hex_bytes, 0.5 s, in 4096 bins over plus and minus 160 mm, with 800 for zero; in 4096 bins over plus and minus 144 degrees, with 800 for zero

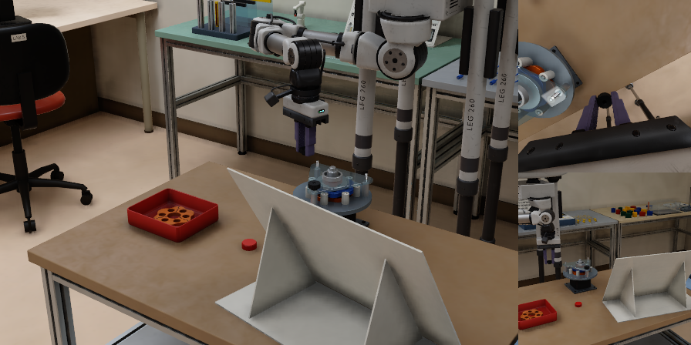R 97 677 1677, 0 100 -1, -58 1 82, 24. Base. Camera 1591, -1 40 92, 100 1 0

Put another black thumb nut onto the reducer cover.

96A4CA6B17FF803558FFF800800800
